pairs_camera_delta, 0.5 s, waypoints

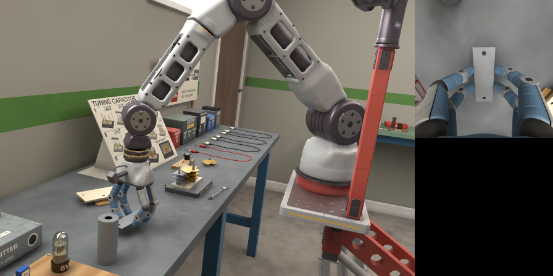R -188 196 898, -10 97 22, -89 -19 42, 34, tips 19 -24 146, 18 26 146, -18 25 147, -18 -25 147. Base. Camera 442, 9 -97 -22

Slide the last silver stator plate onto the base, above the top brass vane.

position x=+66 y=-118 z=+147 rotation rx=+0.2 ry=-4.4 rz=-1.0 grip=-15 thumb thumb_x=+0 thumb_y=+2 thumb_z=-1 index index_x=+0 index_y=-3 index_z=+0 middle middle_x=+0 middle_y=-4 middle_z=-1 ring ring_x=+0 ring_y=+3 ring_z=-1 | base forward=+0 left=+0 turn_left=+0.0
